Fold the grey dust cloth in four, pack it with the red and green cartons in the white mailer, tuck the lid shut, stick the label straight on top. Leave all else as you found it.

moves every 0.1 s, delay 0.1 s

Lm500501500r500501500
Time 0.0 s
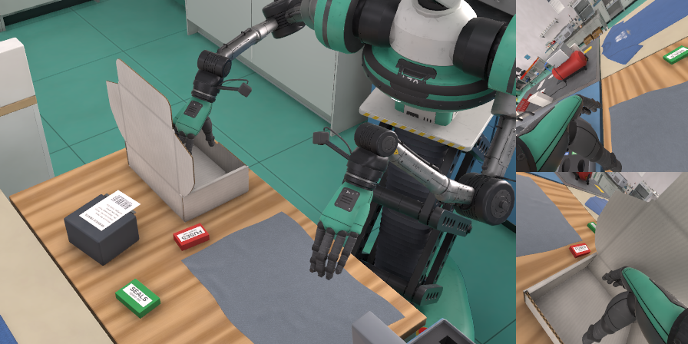C540 R465767587500600501443501418096t515488623i521606624m504606625r487607622l472604602e520723680 L537741481501600500556500583096t515512623i521394624m504394625r487393622l472396602e617743519

R504489495500502500500t500506501i500494501m500494500r500494500l500496502 L501503497500502500500t500494501i500506501m500506500r500506500l500504502e505499496
R511472487500505500500t500511501i500489501m500488500r500488500l500491504 L502507494500505500500t500489501i500511501m500512500r500512500l500509504e513498490
R519469475500507500500t500511501i500488501m500488500r500488500 L502511491500507500500t500488501i500512501m500512500r500512500e518496486
R525480463500507500500t500512500i500488500m500488500r500488500 L503512490500508501500t500487500i500512500m500512500r500512500l500504502e518497489
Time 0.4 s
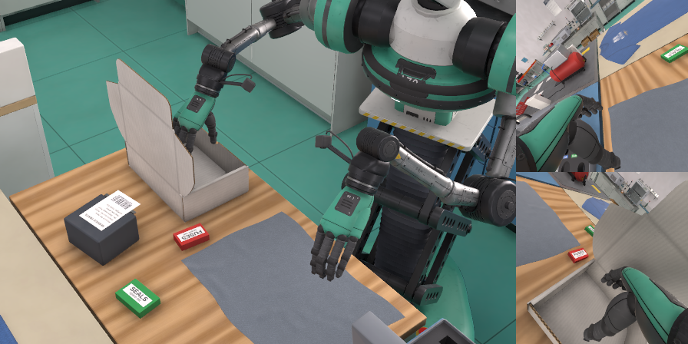C540 R468760583500600501439500421086t515496624i521597626m504598625r487598622l472598605e519723679 L537743479501600499560500580085t515504624i521403626m504403625r488402622l472402605e619743517

R527492456500507499500t500512500i500489500m500488500r500488500l501495503 L503511490500508501500t500488500i500511500m500512500r500512500l501506503
R527497454500507499500t500512500i500489500m500488500r500488500l501490503 L502511490500508501500t500488500i500511500m500512500r500512500l501510503
R523498461500507500500t500512500i500489500m500488500r500489500l501488503 L501510491500507500500t500489500i500511500m500511500r500511500l500512502
R517498471500505500500t500506500i500498500m500499500r500495500l500490501 L502508494500505500500t500490500i500504500m500502500r500505500l500509501
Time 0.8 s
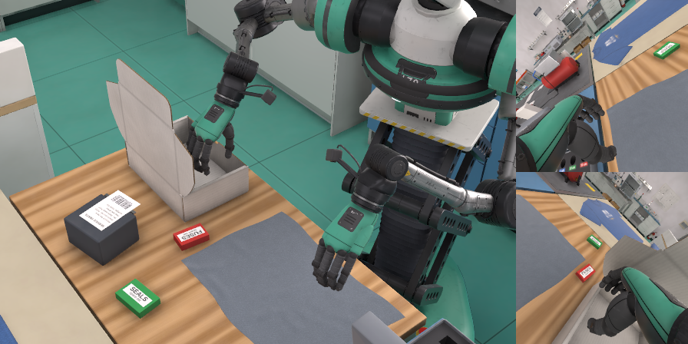C540 R479756565500600501431501427058t515510624i521583626m504583625r488583622l473589609e502717669 L538748475500600499569500572056t515489624i521417626m504417625r488417622l473412609e625742514

R512499479499504499500t501517498i500492499m500497499r500496500l500493500 L502505496500504500500t500501500m500502500l500501500
R510500481499504499500t500501500i500498500m500497500l500497500e487503477 L502504496500503500500t500499500i500502500m500503500r500502500l500504500
R511500478499504500500t500506499i500494499l500498500e498534472 L501505495500503501500t501490498i500508499m500505499
R515500467499505500500t499494500i500501500 L501508493500505501500t500498500i500502500m500502500l500502500
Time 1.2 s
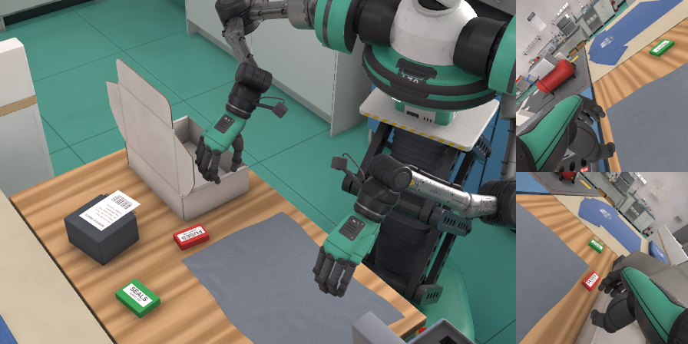C540 R484756554500600500426500433041t515520624i521576625m504577625r488578622l473580609e490715655 L539751472500600499574500568044t515482624i521424625m504423625r488422622l473420609e628743513

R519501457500506500500t500497500 L502511492501507500500t500493499i500504499m500503499l500501500
R521500451500507500500e505541434 L503511490501508500500t499505500i500497500m500499500
R520500453500506500500e506527438 L503511490500507500500t500503500i500498500
R513499471500504500500 L502506494
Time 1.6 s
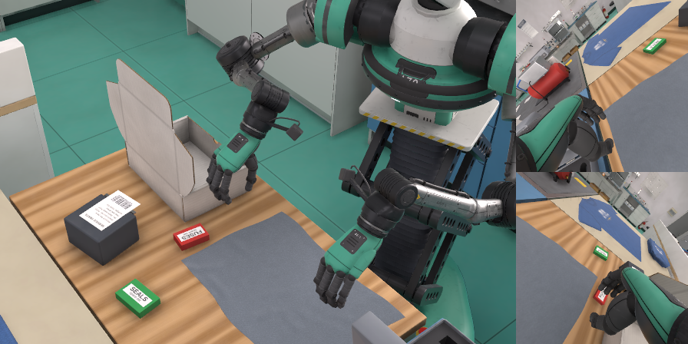C540 R491756537500600500420500440044t515518624i521576625m504577625r488577622l473579609e492730636 L540755469500600500580500560041t515480624i521425625m504424625r488423622l472421609e630743513

R505499490
R500499500499500500500 L500499502500501501500
L500499502
L500499500500500500500
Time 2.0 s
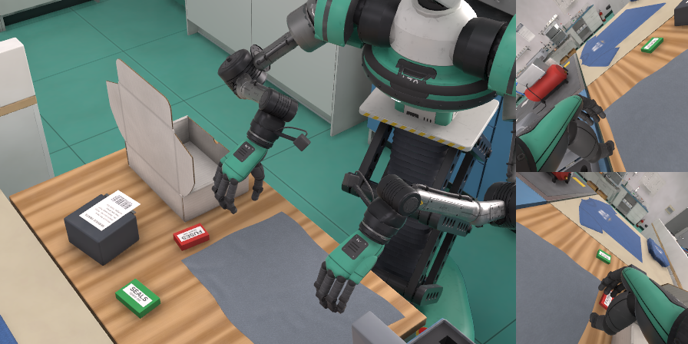C540 R494756532500600500419500442044t515517624i521577625m504577625r488577622l473579609e493734625 L540756468500600500581500558044t515482624i521423625m504423625r488423622l472421609e631743512

hold
R500501500 L500501500
R500506501e508517498 L500507500e499507501
R500514501e517536495 L500515500e498517500
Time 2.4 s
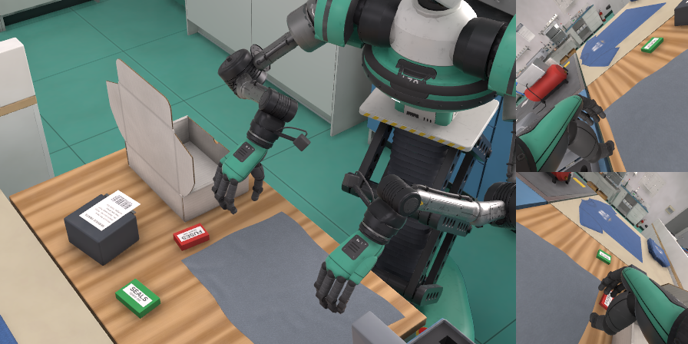C540 R494757532500600500419500441044t515517624i521577625m504577625r488577622l473579609e495736626 L540757468500600500581500558044t515482624i521423625m504423625r488423622l472421609e631744512

R501520500e520546493 L500520500e497525499
R499517499e520543491 L500517500e496524499
R499508499e521534491 L500508500e496515499
Re517519493 L500499500e497505500
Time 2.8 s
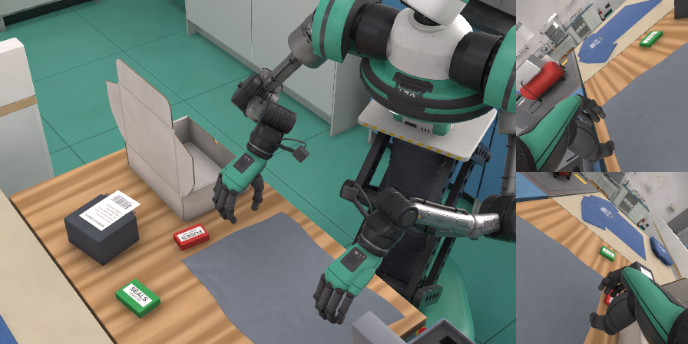C540 R493764532501600500419501442044t515517624i521577625m504577625r488577622l473579609e501751624 L540764468500600500581500558044t515482624i521423625m504423625r488423622l472421609e630752512

hold
R501499501500500501500 L501499501
hold
R500501500
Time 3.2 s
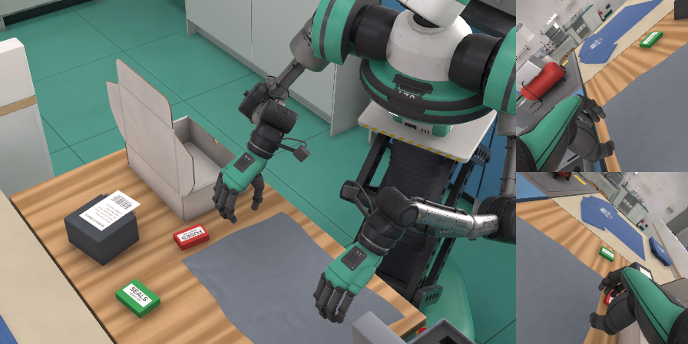C540 R494763532500600500419500441044t515517624i521577625m504577625r488577622l473579609e505755622 L540763468500600500581500558044t515482624i521423625m504423625r488423622l472421609e629753512

R500509500 L500509500
R500524501 L500524501
R500536501 L500536501
R500539501 L499539501
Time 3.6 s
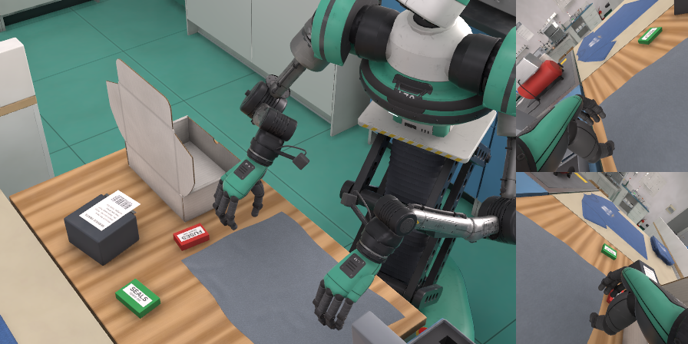C540 R494770532500600500419500441044t515517624i521577625m504577625r488577622l473579609e506756624 L540770468500600500581500558044t515483624i521423625m504423625r488423622l472421609e630754514

R500536500 L499536500
R500530500 L500530501
R500522500 L500522501
R500516501 L501516500
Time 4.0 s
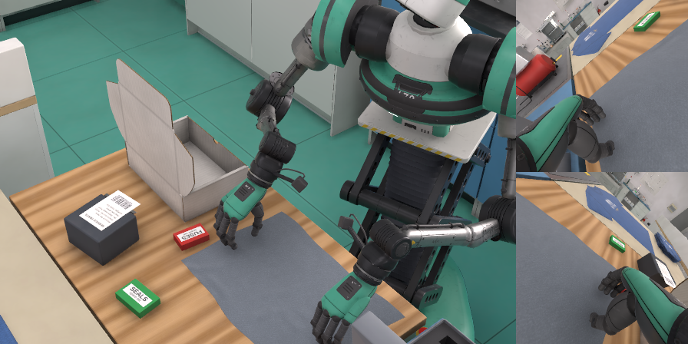C540 R494785532500600500419500441044t515517624i521577625m504577625r488577622l473579609e510758630 L540785468500600500581500558044t515483624i521423625m504423625r488423622l472421609e633758518

R500511500 L500510500
R500508501 L501508500
R501509500 L500510500
R500509500501501499500t500499501m500501501 Lt500501501
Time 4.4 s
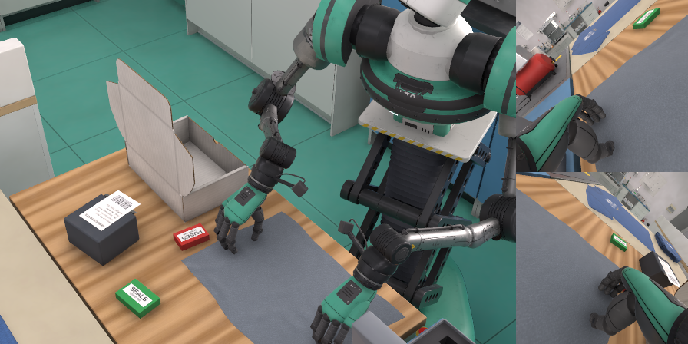C540 R494787532499600499419499441044t515518624i521577625m504576625r488577622l473579609e511758631 L540787468499600500581501558044t515482624i521423625m504423625r488423622l472421609e633758519

hold
Lt500501501m500500501
hold
Rt500498501 L501509499i500500501
R500508500 L501508500
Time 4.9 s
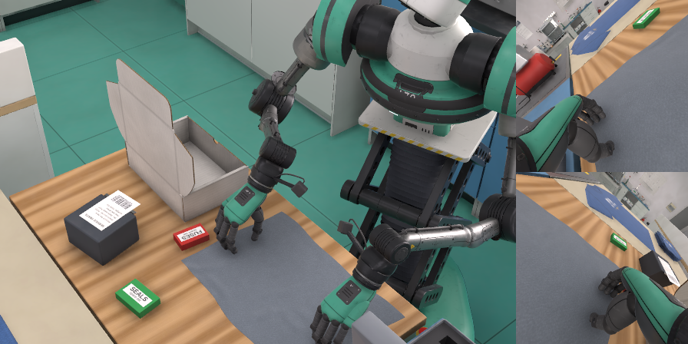C540 R494787532500600500419499442044t515518624i521577625m504576625r488577622l473579609e511759630 L540786468500600500581500558044t515483624i521423625m504423625r488423622l472421609e633758519

Rt500504500i500496500m500496500r500495500l500496500 Lt500496500i500505500m500505500r500505500l500505500
Rt500505500 Li500506500
Ri500495500m500496500r500495500l500496500 L501508499t500495500i500506500m500505500r500505500l500505500
Ri500496500m500496500r500495500l500495500 Li500506500m500505500r500505500l500505500
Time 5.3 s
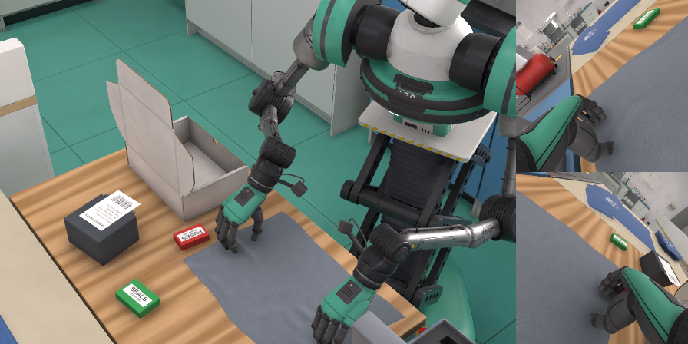C540 R494787532500600500419500442040t515518625i521574625m504573625r488573622l473576609e511759630 L540786468499600500581501558040t515482624i521427626m504427625r488427622l472425609e633758519

Rt501505500i500496501m500496501r500495500 Li500506500m500505500r500505500l500505500
Ri500496500m500496500r500495500l500495500 Lt500495500i500507500m500505500r500505500l500505500
Rt501506500i500495500m500496500r500495500l500495500 Lt500494500i500507500m500505500r500505500l500505500
Rt500506500i500494500m500495500r500495500l500495500 Lt500494500i500507500m500505500r500505500l500505500
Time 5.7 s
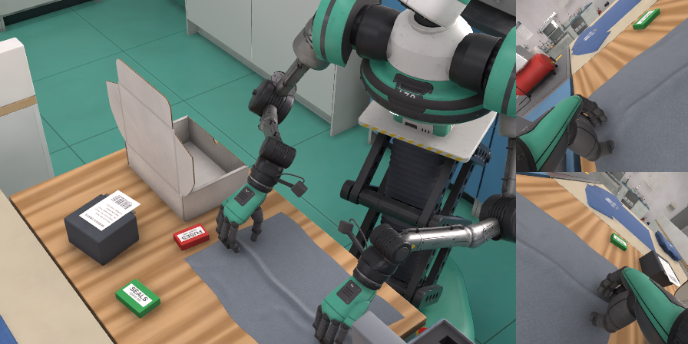C540 R494787532500600499419500442035t515519625i521570626m504569625r488567622l473570609e511759630 L540786468499600500581501558033t515481625i521432626m504433625r488433622l472431609e633758519

Rt500507500i500495500r500495500l500495500 L501508500t500493500i500508499m500505500r500505500l500505500
Rt500507500i500494500m500495501r500495500l500495500 Lt500493500i500508499m500505500r500505500l500505500
Rt500504499i500494499m500495500r500495500l500495500 Lt500492500i500507500m500505500r500505500l500505500
Ri500494500m500495500r500494500l500495500 Lt500492499i500505500m500505500r500505500l500505500
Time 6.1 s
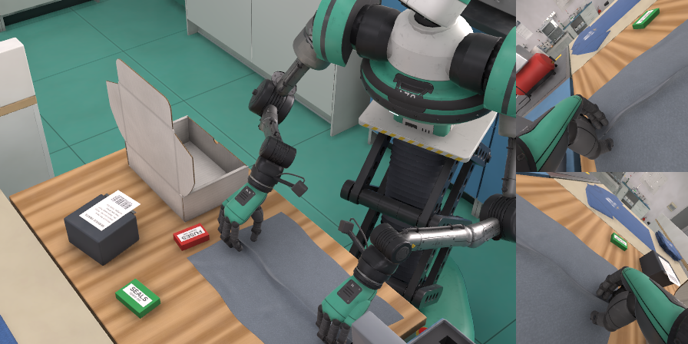C540 R494787532500600500419500442027t514521625i521563626m504563625r488561622l472564609e511759630 L540786469500600500581500558022t515477625i521442625m504439625r488439622l472437609e633758519

R499508500i500495500m500495500r500494500l500495500 Lt500491499i500505500m500505500r500505500l500505500
R499508500i500495500m500496500r500494500l500494500 Lt500490499i500506500m500505500r500505500l500505500
Ri500494500m500495500r500494500l500494500 Li500506500m500505500r500505500l500506500
Ri500494500m500495500r500494500l500494500 Lt501491500i500506499m500505500r500506500l500506500
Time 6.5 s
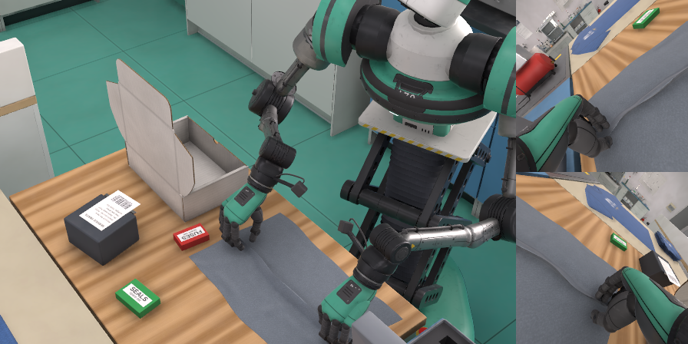C540 R494787532500600499419499442019t515523624i521557626m504557625r488554622l472557609e511759630 L540786468500600500581500558011t514473625i521448626m504446626r488446622l472444609e633758519

Ri500494500m500495500r500494500l500494500 L500508499t501491500m500505500r500506500l501506500
Rt500501500i500493499m500495500l500495500 Lt501490499i500502499m500506499r500505500
Ri500493498m500495500 Lt501488499
Rm500495500 Lt501486498
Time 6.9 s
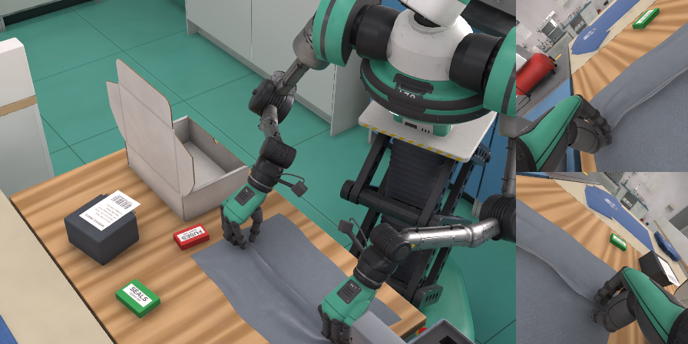C540 R494787532499600499418499442011t515524624i521550626m504550625r487547622l472550610e511759630 L540786469500600500581500558003t514471626i521453624m504452625r487452622l473450609e633758519

Rt500508499i500496499m500501500 Lm500501500
Rt501519496i499492497m500499499 Lt501486498
Rt503529491i498487494m500496497 Lt500487498
Rt503528490i498488494m500494497 Lt500487498i500497501
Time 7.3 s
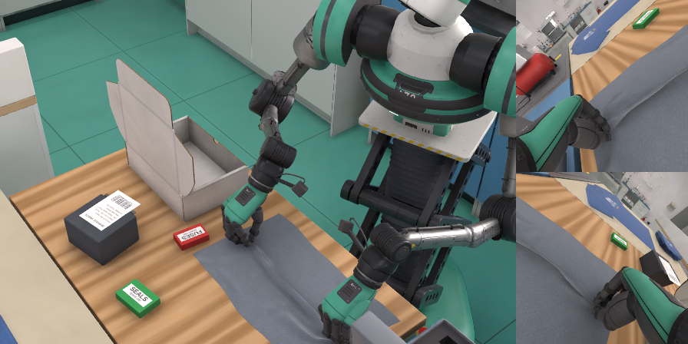C540 R494787533500600500419500442000t515531623i521545624m504547624r487547622l472549609e511759630 L540786469500600500581500558000t514466626i521453624m504453625r488453622l473451609e633758519

Rt503527490m501494497 Lt501486496i500501500m500502499
Rm501494498 Lt502475491i499507497m501505497
Rt503526490 Lt504466485i498513494m501508496
Rt503526490m500493497 Lt504466484i498514494m501509496
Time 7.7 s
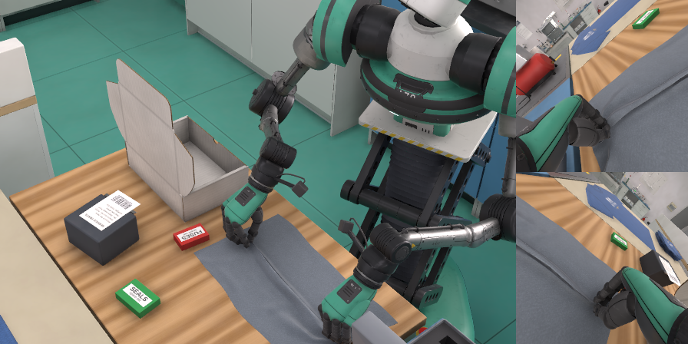C540 R494787533500600500419500442000t515533623i521546624m505546624r487547622l472549609e511759630 L540786469500600500581500558000t514459625i521452625m504454624r488453622l473451609e633758519

Rt503527490 Lt504470485
hold
Lt504470486i497515493
hold
R498502499 L499502498
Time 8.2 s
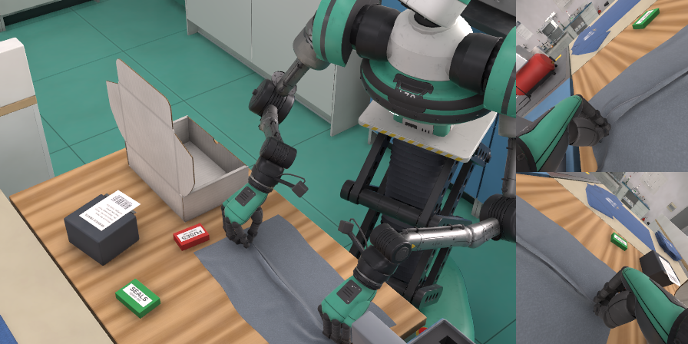C540 R494787532500600500419500442000t514534623i521547624m504546624r487547622l472549609e511759630 L540786469499600500581501558000t514457624i522452625m504456624r488453622l473451609e633758519

R497493499 L498493497
R496483498 L497484496
R496476498t504526489 L497477497
R497475498 L498476499
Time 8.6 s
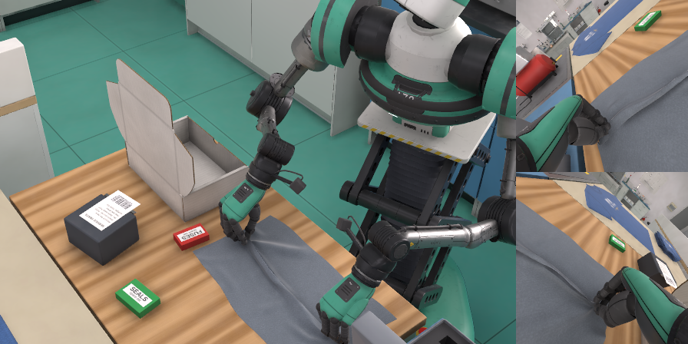C540 R493783532500600500419500442000t514535623i521547624m504546625r488547622l472549609e510758629 L539782467500600500581500558000t514455624i523450626m504455625r488453622l473451609e632757518

R498476498 L497476498
R498482498e493495493 L497483498
Re495496497 L498492499t501502500i498499500m500495500r500496500l500496500
hold
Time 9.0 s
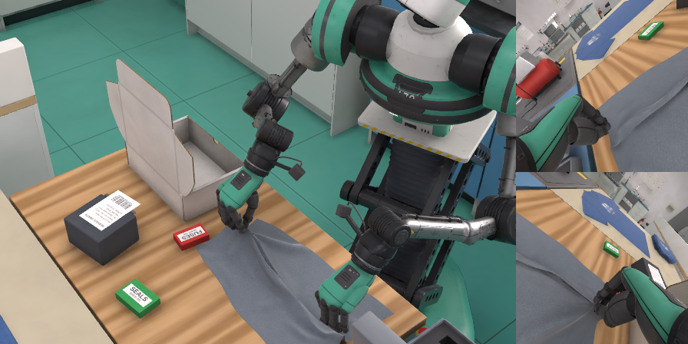C540 R492774531500600500419500442000t514535623i521547624m504546625r488547622l472549609e508757625 L538774467500600500581500558000t514455624i523450626m504455625r488453622l473451609e630755515

hold
R500500500 Lt501491497i499506498m500499500
Lt501493498i500505498
Lt501496499i500503499
Lt501498499i500502499m500500501
Lm500500501
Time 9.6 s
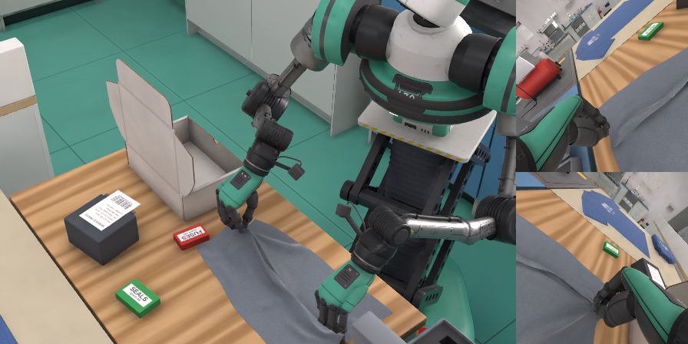C540 R492774531500600500419500442000t514535623i521547624m504546625r488547622l472549609e507756625 L538774467500600500581500558000t514458624i521448626m504451625r488449622l473447609e629755515

Lm501500500
Lm500500499
hold
Lt500496498i500503499
hold
L500501502t500502500i500497501m500495501r500495500l499496501
L500502505t500516502i500486502m499482503r499483501l498488501
L500502507t500525501i500476501m499471503r500474500l499477501
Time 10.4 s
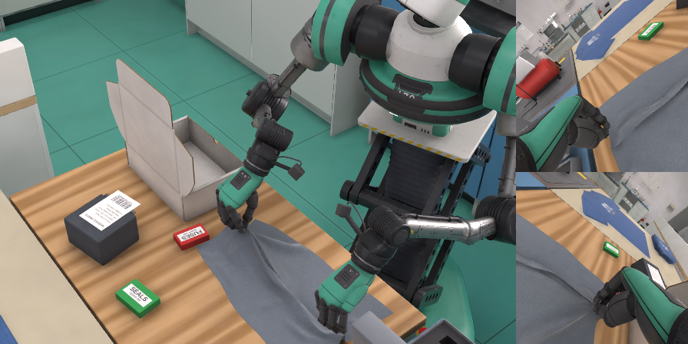C540 R492774531500600500419500442000t514535623i521547625m504546625r488547622l472549609e507756625 L538774467500600500581500558000t514458624i522448626m504450625r488448622l473446610e630755515

L500502507t500526500i500479500m500480500r500480500l500478499
L500502506t500516499i500484498m501488498r501490499
L500502506m501495498r500494499l501492499
L500503506t501502500i499497499
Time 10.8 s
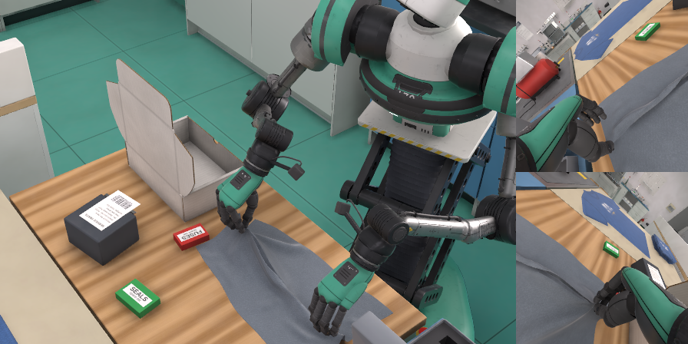C540 R492774531500600500419500442000t514535623i521547624m504546625r488547622l472549609e507757625 L538775470500600500581500558045t514484625i522424627m503424626r487424622l472422610e630756516

L501503506t501500500
L501504506
L500505505
L500506503
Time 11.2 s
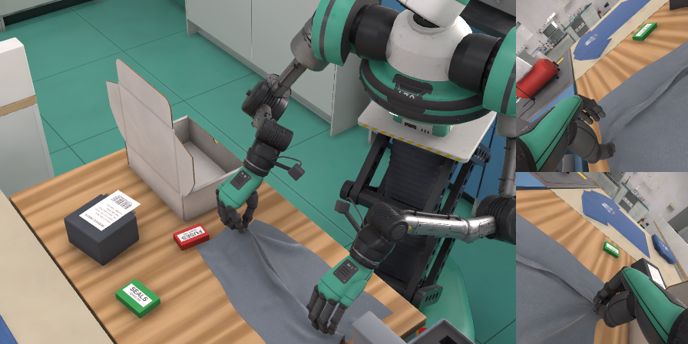C540 R492774531500600500419500442000t514535623i521547624m504546625r488547622l472549609e507757625 L538776472500600500581500558050t515486624i521421625m504420625r487420621l472418610e631757518

L500506502
L500507501
L500507501
L500512500
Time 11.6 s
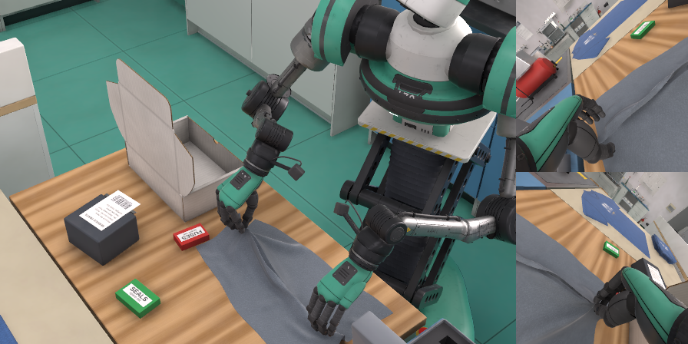C540 R492774531500600500419500442000t514535623i521547624m504546625r488547622l472549609e507757625 L538779473500600500581500558050t515486624i521421625m504420625r487420621l472418610e632758519

L500517500
L500517500
L500513500
L500509500
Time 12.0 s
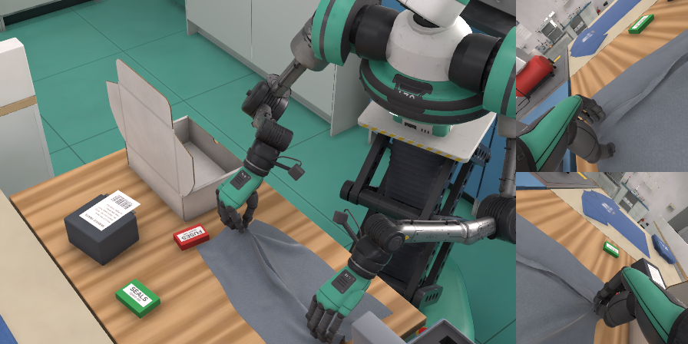C540 R492774531500600500419500442000t514535623i521547624m504546625r488547622l472549609e507757625 L538785473500600500581500558050t515486624i521421625m504420625r487420621l472418610e633759520

L500507501
L501507501
hold
hold
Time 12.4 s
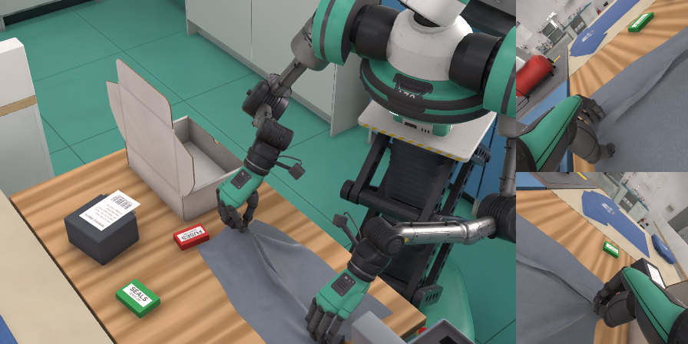C540 R492774531500600500419500442000t514535623i521547624m504546625r488547622l472549609e507756625 L538787473500600500581500558050t515486624i521421625m504421625r487420621l472418610e633759521

hold
Lt501498500i500502500m500501500r500502500
Lt501495500i500505500m500505500r500505500l500503500
hold
Li500505500m500505500r500505500l500503500
Li500505500m500505500r500505500l500503500
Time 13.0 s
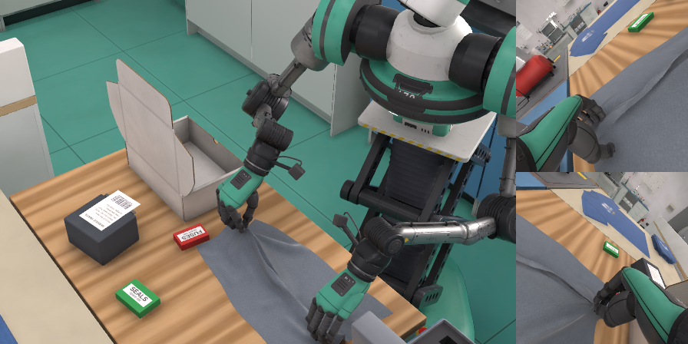C540 R492774531500600500419500442000t514535623i521547624m504546625r488547622l472549609e507757625 L538787473500600500581500558046t514485624i521423625m504424625r487424621l472420610e633759521

Li500505500m500505500r500505500l500503500
Lt501500500i500505500m500505500r500505500l500503500
Li500506500m500505500r500505500l500503500
Li500506500m500505500r500505500l500504500
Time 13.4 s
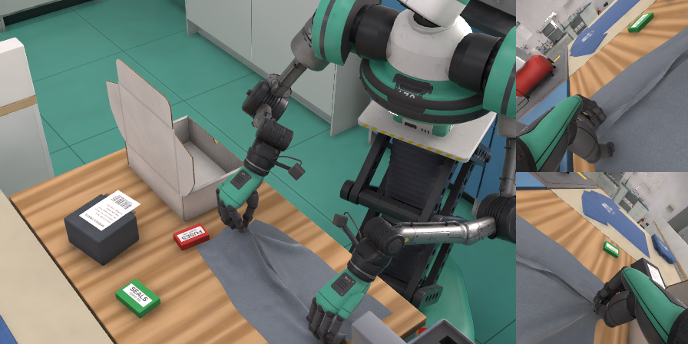C540 R492774531500600500419500442000t514535623i521547624m504546625r488547622l472549609e507757625 L537786473499600500581501558041t515485624i521427626m504430625r487430621l472423610e633759521

Li500506500m500505500r500505500l500504500
Li500506500m500505500r500505500l500504500
Li500506499m500505500r500505500l500505500
Li500507499m500505500r500505500l500505500
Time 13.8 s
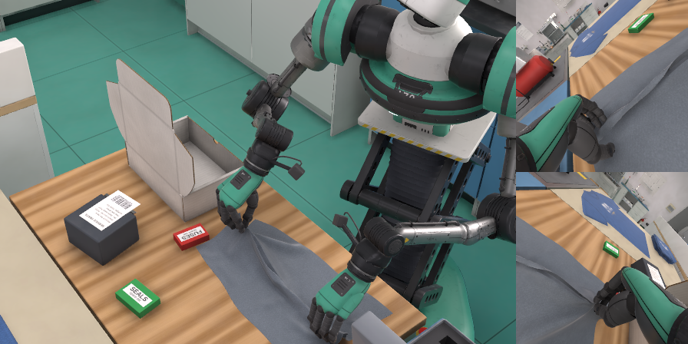C540 R492774531500600500419500442000t514535623i521547624m504546625r488547622l472549609e507757625 L537786473499600500581501558036t515486624i521432626m504437625r487437621l472429610e633759521

Lm500505500r500505500l501506500
Li500504500m500504500r500505500l501506500
L501507500i500503500m500504500r500505500l500506500
Li500503500m500504500r500505500l500506500
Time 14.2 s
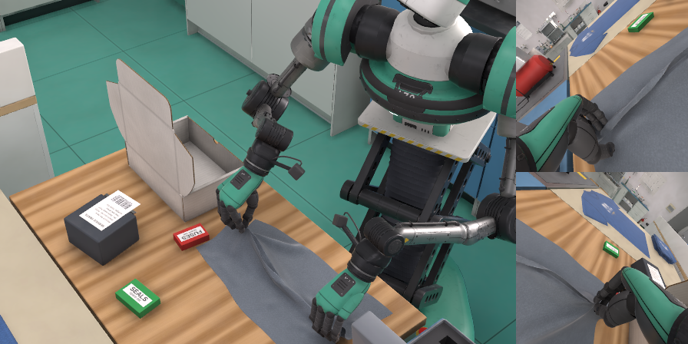C540 R492774531500600500419500442000t514535623i521547624m504546625r488547622l472549609e507757625 L537787473500600500581500558029t515485624i521439625m504443625r487442622l473435610e633759520

Li500503500m500504500r500505500l500506500
Li500503500m500504500r500505500l500506500
Li500503501m500504501r500505500l500506499
Li500503501m500504501r500505500l500506499
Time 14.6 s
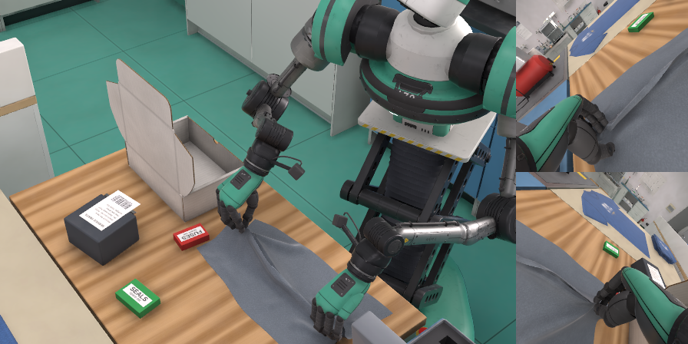C540 R492774531500600500419500442000t514535623i521547624m504546625r488547622l472549609e507757625 L537787473500600500581500558025t515485624i521443625m504448625r487449622l472444610e633759520

Li500504500m500504500l500506500
Lt500499500i501506500m500503500
hold
Li500505499
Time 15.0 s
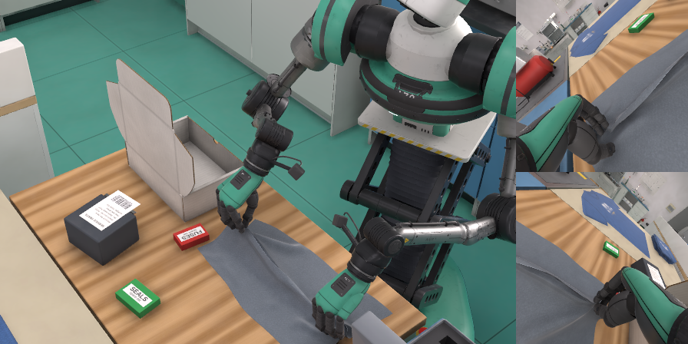C540 R492774531500600500419500442000t514535623i521547624m504546625r488547622l472549609e507757625 L537786473499600500581501558021t515486624i521447626m504452625r487453622l472450610e633759521

Lt500484499i499504498m500502499
Lt501474496i499509496m500504498
Lt503465491i499513494m501507497
Lt503469491i499512495m501506497
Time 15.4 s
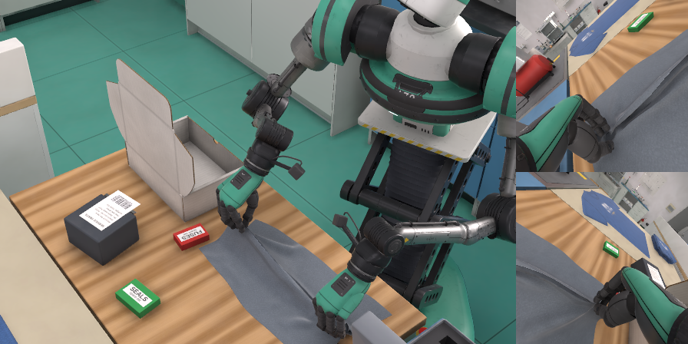C540 R492774531500600500419500442000t514535623i521547625m504546625r488547622l472549609e507757625 L538787473500600500581500558007t515477624i520454624m504455624r487453622l472451610e633759520

Li499511495
Lt503475491
Lt503474490i499511494
hold
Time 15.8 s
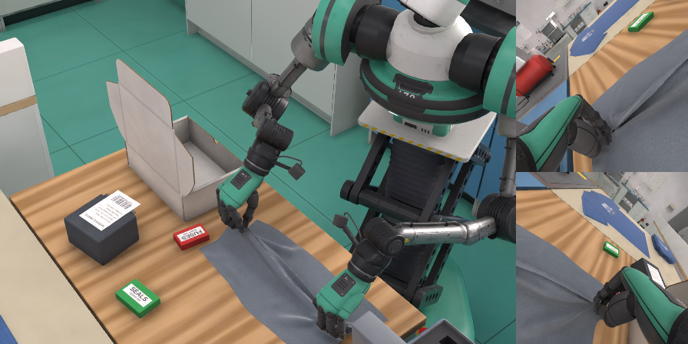C540 R492774531500600500419500442000t514535623i521547625m504546625r488547622l472549609e507757625 L538787473500600500581500558000t516470623i521458623m505456624r487453622l472451610e633759521

L500502500i498510495
L500496500
L500491499t502474490
L500486498
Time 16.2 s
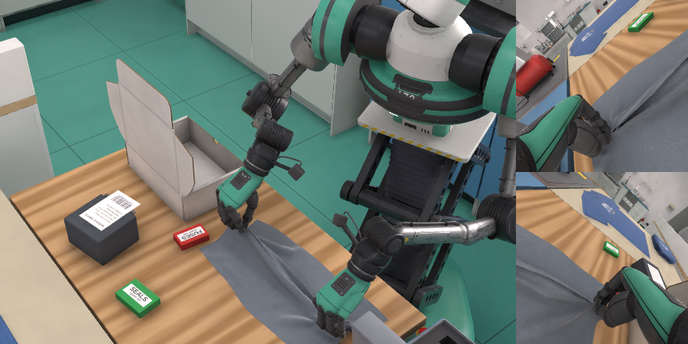C540 R492774531500600500418500442000t514535623i521547625m504546625r488547622l472549609e507757625 L538785473500600500581500558000t516467623i521456623m505457623r487453622l472451610e632759520

L500483495
L499481491
L498480489
L499480489
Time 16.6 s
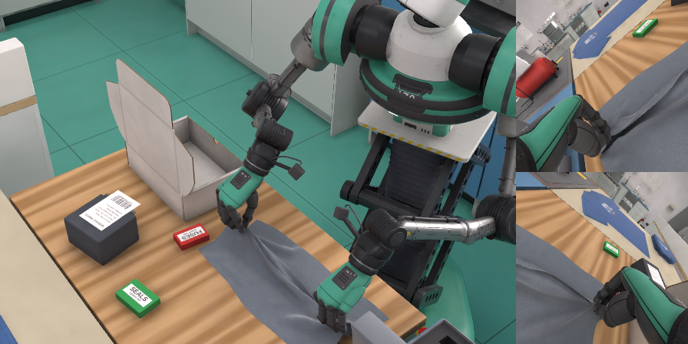C540 R492774531500600500419500442000t514535623i521547625m504546625r488547622l472549609e507757625 L537778470500600500581500558000t516467623i521456623m505457623r487453622l472451610e631757518

L499486492
L500494497
hold
hold
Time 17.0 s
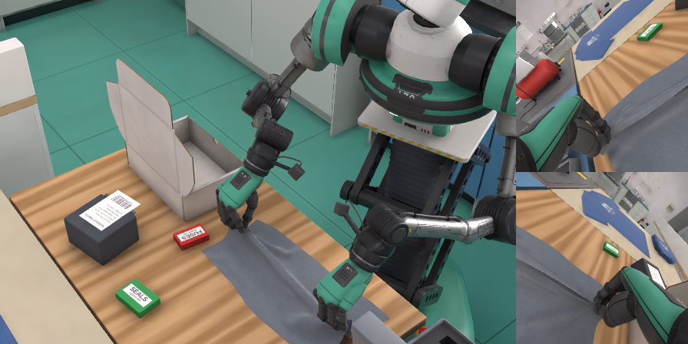C540 R492774531500600500419500442000t514535623i521547625m504546625r488547622l472549609e507757625 L537774468500600500581500558000t516467623i521456623m505457623r487453622l472451610e629755515

hold
R493485495 L493485495
R486470490 L486470490
R482462487500499500500 L482463487e478478481
R483464487 L482465488e483474477
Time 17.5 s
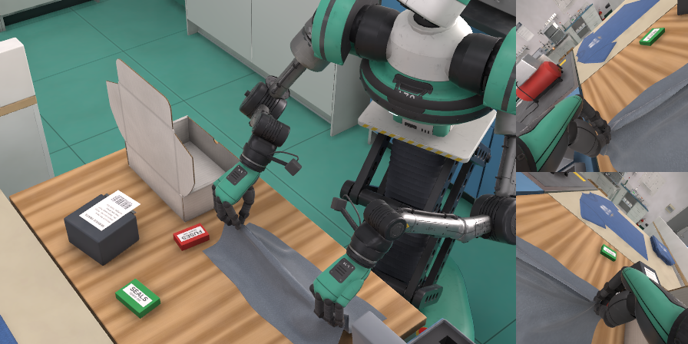C540 R489768529500600500418500442000t514535623i521547625m504546625r488547622l472549609e505755621 L534767466500600500581500558000t516467623i521456623m505457623r487453622l472451610e625752513

R483463488 L483464488e482472479
R482465487 L483465487e482470481
R479475485 L479474486e484468482
R479489485499500501500 L479488485e486474487
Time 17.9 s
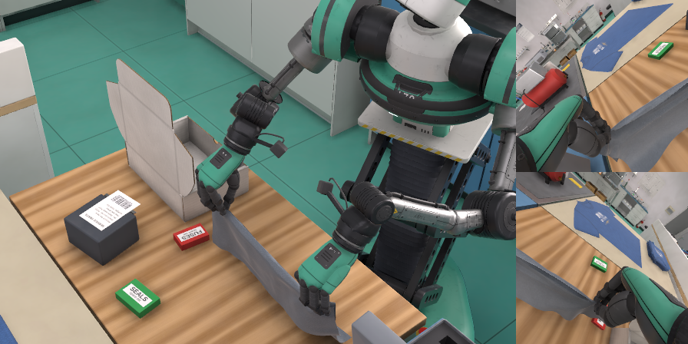C540 R481752523500600500419500442000t514535623i521547625m504546625r488547622l472549609e500750610 L527753460500600500581500559000t516467623i521456623m505457623r487453622l472451610e617740504

R491510494498500502500 L492510493498500502500
R507528505497500503500 L507529505497500504500
R519536514496500505500 L520537514496500506500
R525535518495500507500 L525535518495500507500
